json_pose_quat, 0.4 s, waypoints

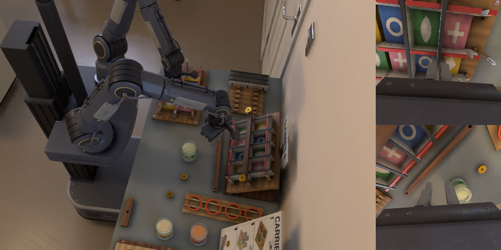R 522 -150 131, 0 0 -100, -64 -76 0, 26. L 337 97 55, 1 0 -100, -5 -100 0, 5. Base. Camera 482 -830 1245, -5 55 -83, 99 11 1
{"right": {"position": [0.522, -0.150, 0.131], "rotation": [0.000, 0.939, -0.343, -0.001], "gripper": 0.026}, "left": {"position": [0.337, 0.097, 0.055], "rotation": [0.002, -1.000, 0.026, -0.003], "gripper": 0.005}, "base": [0.000, 0.000, 0.000]}

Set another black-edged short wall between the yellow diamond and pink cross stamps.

{"left": {"position": [0.337, 0.097, 0.051], "gripper": 0.000}}
